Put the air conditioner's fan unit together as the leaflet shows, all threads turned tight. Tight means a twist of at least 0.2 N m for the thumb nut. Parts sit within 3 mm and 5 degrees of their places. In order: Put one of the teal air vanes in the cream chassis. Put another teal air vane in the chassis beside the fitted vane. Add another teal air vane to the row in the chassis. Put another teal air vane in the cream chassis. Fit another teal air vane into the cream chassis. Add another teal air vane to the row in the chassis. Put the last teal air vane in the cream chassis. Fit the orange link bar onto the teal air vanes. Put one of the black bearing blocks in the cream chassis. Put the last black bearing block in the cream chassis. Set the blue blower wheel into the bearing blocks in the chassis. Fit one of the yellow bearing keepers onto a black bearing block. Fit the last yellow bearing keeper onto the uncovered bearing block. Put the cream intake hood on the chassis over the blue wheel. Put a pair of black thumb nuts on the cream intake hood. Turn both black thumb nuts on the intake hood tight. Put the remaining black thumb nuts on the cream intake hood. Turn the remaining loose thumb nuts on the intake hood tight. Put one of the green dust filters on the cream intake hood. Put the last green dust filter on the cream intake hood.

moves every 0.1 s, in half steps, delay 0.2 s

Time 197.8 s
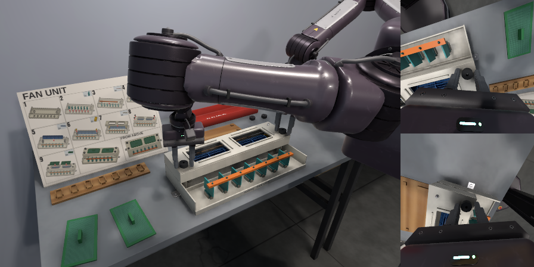C530 R573620455500600499582500443034e631509478 L488620406499600500402500480034e488528335

hold
R502498499500500500500
hold
hold
R506500498
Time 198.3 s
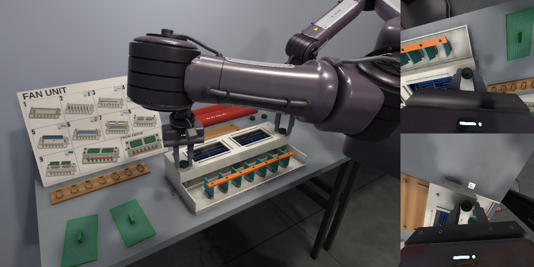C530 R573620455500600499583500444034e631509478 L488620406500600500402500478024e488528335

R506500498500506500500 L502498499500506500500
R506500498500540500500 L502498499500540500500
R506500498499582498500 L502498499500580500500e501488508
R506500498499602498500 L502498499500600500500
R506500498499606498500 L502498499500606500500
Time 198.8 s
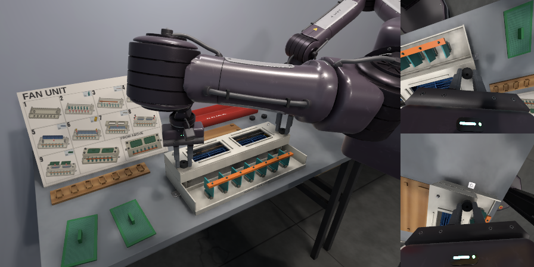C530 R573620455500600500575500434024e632509478 L488620406500600500400500491024e488528335

R508500497499608498500 L502498499500604500500e503486514
R507500495497608499500 L502498499500604500500
R507500495497606499500e505520507 L502498499500604500500
R506500493497606499500e502518506 L502498499500604500500
R506500493497608499500e505522507 L502498499500604500500
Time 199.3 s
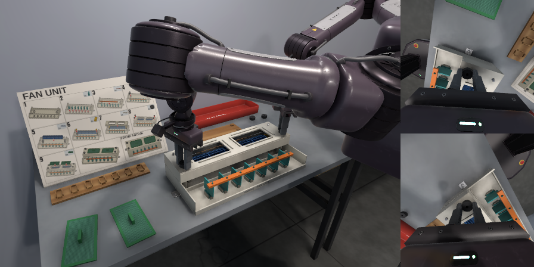C530 R573620455499600500486500401024e634516481 L488620406500600500437500578024e489524336

R506500493497608499500e505522507 L502498499500604500500
R505500492497606499500e505520507 L502498499500604500500
R505500492497606499500e504522505 L502498499500604500500e500496511
R505500492497606499500e505522507 L502498499500604500500
R505500490496606499500e504520505 L502498499500604500500
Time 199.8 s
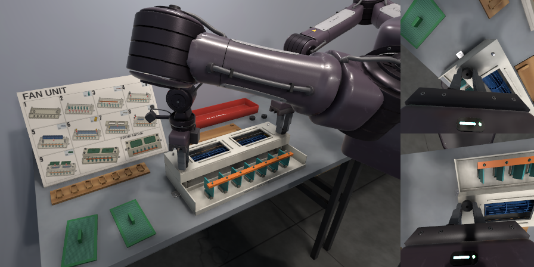C530 R573620456500600501409500460024e635520483 L488620406500600500531500595024e489520337

R503500490496608499500e498502501 L502498499500606500500e499506509
R503498490498608501500e497498499 L502498499500604500500
R501498491498606501500e501508502 L502498499500604500500
R501498491498606501500e498506501 L502498499500604500500e498504507
R501498491498606501500e495494498 L502498499500604500500
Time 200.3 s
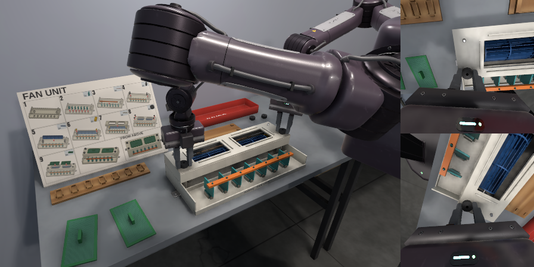C530 R574620456500600500417500556024e636523483 L488620406500600500597500526024e490520337

R499498492498608501500e498502501 L502498499500604500500
R500498494498608501500e501512502 L502498499500606500500e498504507
R500498494498604501500e497496499 L502498499500602500500
R502498495497568499500 L502498499500566500500
L502498499500528500500
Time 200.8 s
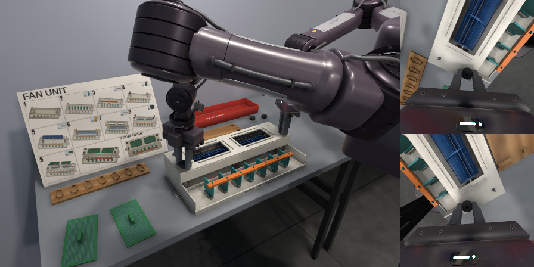C530 R574620455500600500503500600024e636524484 L488620406500600500575500434024e490520338

R501498496498506501500
hold
hold
R501498496498520501500
R501498496498536501500
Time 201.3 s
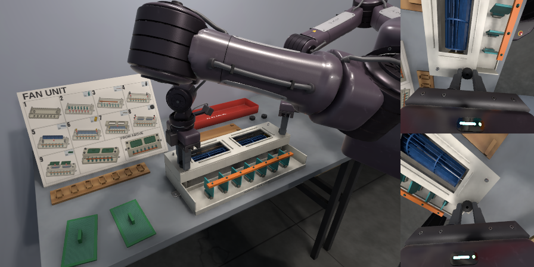C530 R574620455500600500533500595024e635523483 L488620406500600500553500415024e490520338

R501498496498526501500
hold
R501498496498504501500
hold
R501498496498506501500
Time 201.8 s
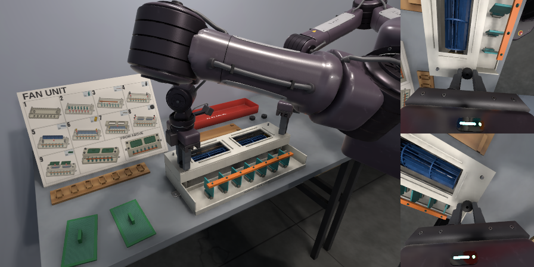C530 R574620455500600500548500588024e636524484 L488620406500600500553500415024e490520338

R501498496498520501500e497496499
R501498496498534501500
R501498496498528501500
hold
hold
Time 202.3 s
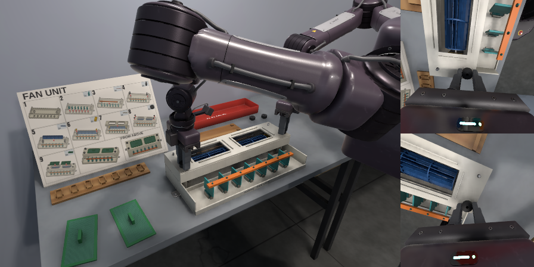C530 R574620455500600500559500581024e636523484 L488620406500600500553500415024e490520338

R502498499500500500500
hold
hold
hold
R502498499500500500510
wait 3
R502500499500498500500
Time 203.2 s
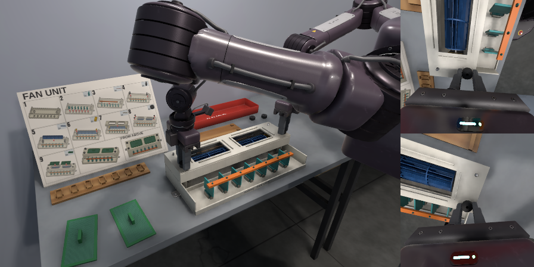C530 R574620455500600500562500578028e636524484 L488620406500600500552500415024e490520338

R501500497498466501500
R503500497499426503500
R503498497501404502500e494484496
R502498499501398502500
R500498500501398502500e491480493
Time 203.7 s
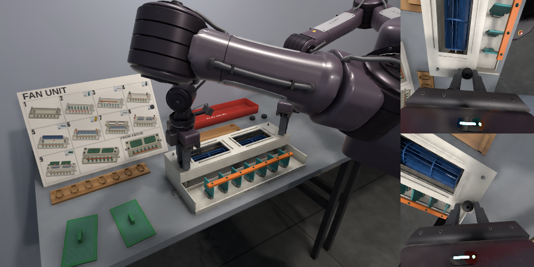C530 R573620455500600499538501592034e636523484 L488620406500600500552500415024e490520338

R502500499500398500500
R502498499500396500500
R502498499501400502500e491482493
R504500499501434502500
R502498499500474500500
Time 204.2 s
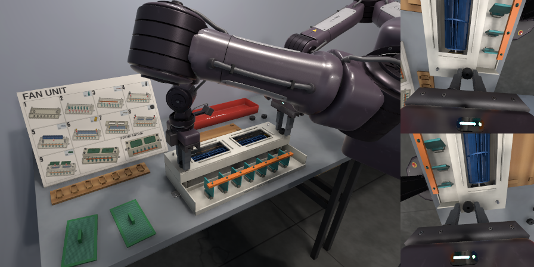C530 R573620455500600499445501583034e634518482 L488620406500600500552500415024e490520338

hold
R502500499500500500466
R502500499
hold
hold
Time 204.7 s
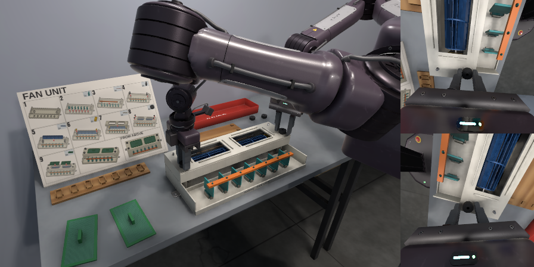C530 R573620455500600499422501563034e634516481 L488620406500600500552500415024e490519338

hold
hold
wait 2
R506498498500520500500
R506498498500536500500
R506498498500530500500
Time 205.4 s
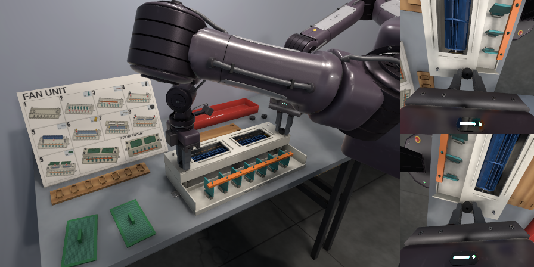C530 R573620455500600499423500564024e634516481 L488620406500600500552500415024e490519338

hold
hold
R502498499500500500500
hold
hold
hold
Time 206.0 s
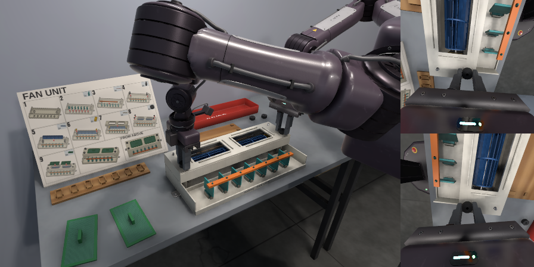C530 R573620455499600499433500574024e634517482 L488620406500600500552500415024e490519338

R504498499500500500510 L502498499500502500510
R504498499500502500500
R506498498499504498500
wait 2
R502500499500502500500
L504498499
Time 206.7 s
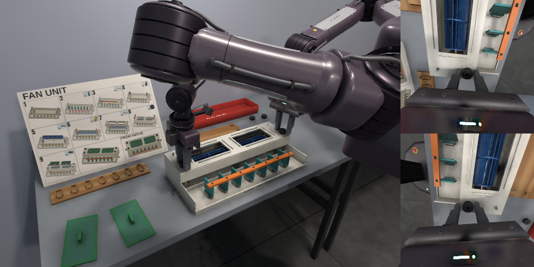C530 R574620455500600499434501575034e634517482 L488620406500600500552500415034e490519338

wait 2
R504498499
L502498499
R502498499
R502496499 L502496499
R502482499 L502488499
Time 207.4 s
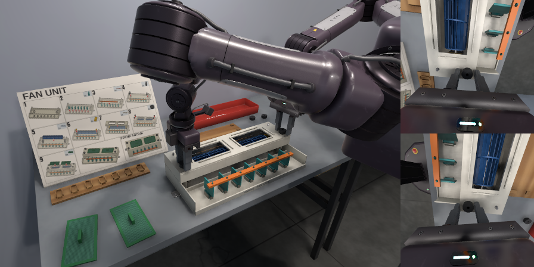C530 R574620455500600499435501576034e634517482 L488620406500600500552500414034e490519338

R502464499 L502478499
R502456499 L504464499
R504456499 L504454499
R504470499503500501500 L504458499
L504470499
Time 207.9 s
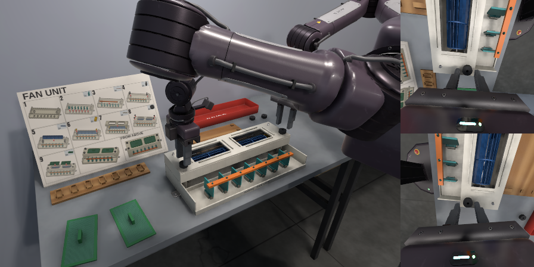C530 R573612455500600499435501576034e636514481 L488614406500600500552500414034e490518337

R500498500500500500500 L502482499
hold
hold
hold
hold
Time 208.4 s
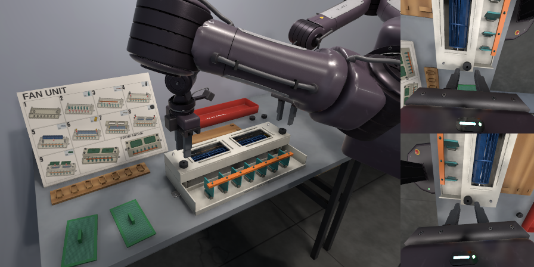C530 R573610455500600500435500576034e637513481 L488609406500600500552500414034e491515335

hold
R503500501
R503502501
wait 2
L502498499
hold
B501499497
B505494487
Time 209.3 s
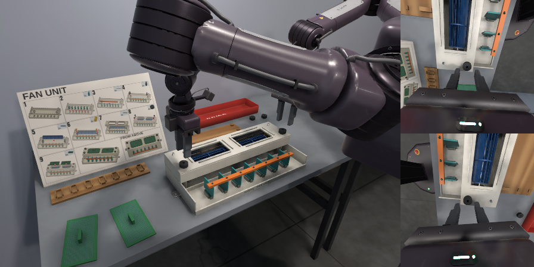C530 R574610455500600500435500576034e637513481 L488609406500600500552500414034e491515335

B510487471
B515480455
B519475442
B521472436
B521472435
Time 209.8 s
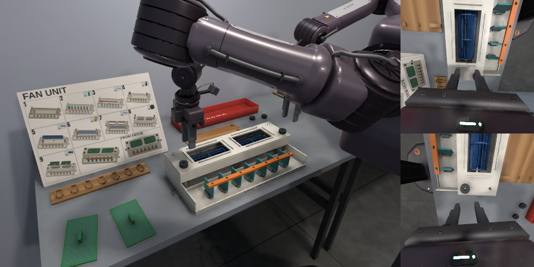C530 R582610464500600500441500581034e649513485 L493609421500600500545500410034e491515353

B519474440
B516478449
B512484463
B507491479
hold
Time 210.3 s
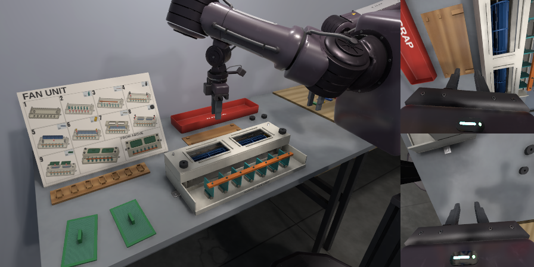C530 R613610487499600500461500592034e681513492 L516609467500600499522500403034e497515399

hold
hold
hold
hold
hold
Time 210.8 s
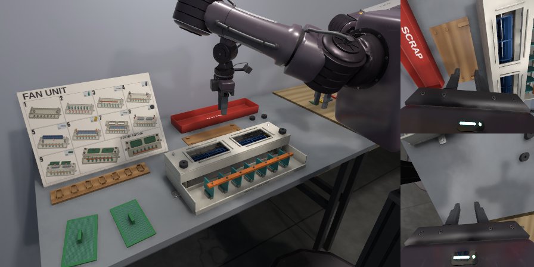C530 R617610489500600500465500594034e687513492 L520609472500600500519500402034e499515406

hold
hold
hold
hold
L514506514500484500512
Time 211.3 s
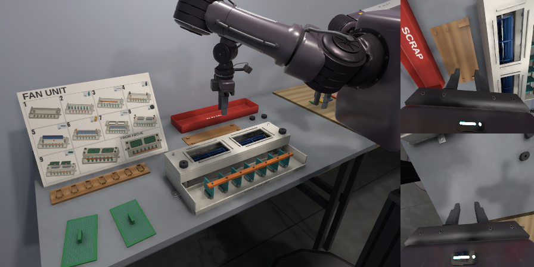C530 R618610490500600500465500594034e687513492 L520609473500600500519500402034e499515406

L528516534500464500500
L544526552500442500500
L555534568501424502500
L563538575501416502500
L565538576500414500500
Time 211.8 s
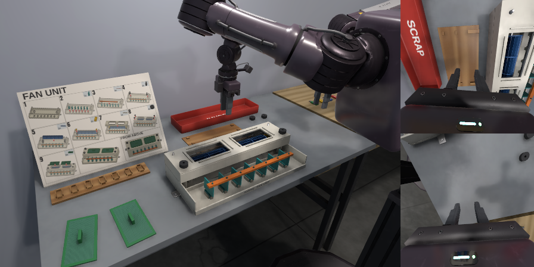C530 R618610490500600500465500594034e687513492 L526613480500600500544500410034e502517415

L565538576500414500500
L565538576501412502500
L563538578501412502500
L562538576503414500500
L561536575503416500500
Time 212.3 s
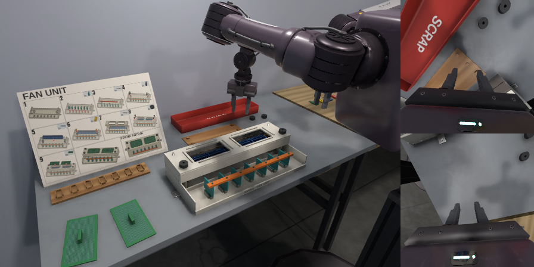C530 R618610490500600500465500594034e687513492 L543624502500600499596500471046e516528438

L557534570501420502500
L544528552501440502500
L526522531501462502500
L509510514503482500500
hold
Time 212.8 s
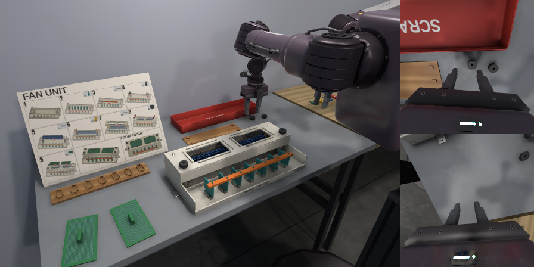C530 R618610490500600500465500594034e687513492 L559634521500600499590500543046e540542453

hold
L499498496500500500500
hold
hold
L499498496
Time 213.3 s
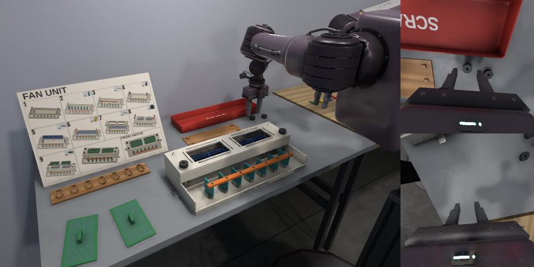C530 R618610490500600500465500594034e687513492 L560635523500600500586500550046e544543454

hold
L496498495
L496498493
hold
L499498496
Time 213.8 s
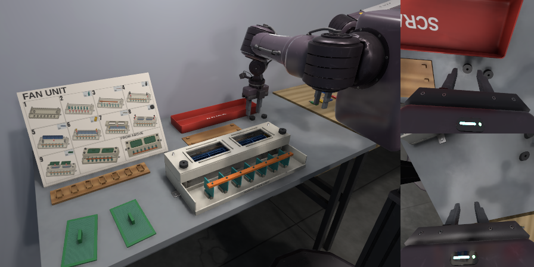C530 R618610490499600500465500594034e687513492 L560636523500600500586500550046e544543455

hold
hold
L500512497
L500526500
L500532500
L500526497
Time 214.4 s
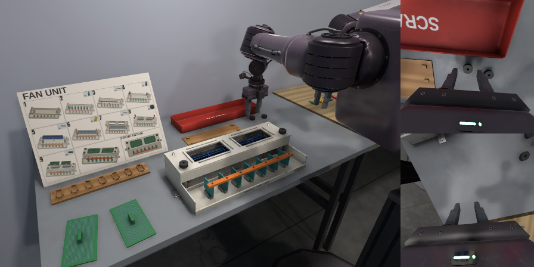C530 R618610490499600500465500594034e687513492 L560637523500600500586500550046e544544454

L500516494
hold
hold
L499496496500500500460
L499498496500500500460
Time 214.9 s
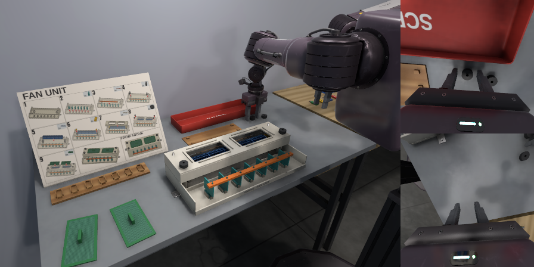C530 R618610490499600500465500594034e687513492 L560643524500600500586500550046e547548455

L500498494500500500460
hold
hold
L499498496500500500464
hold
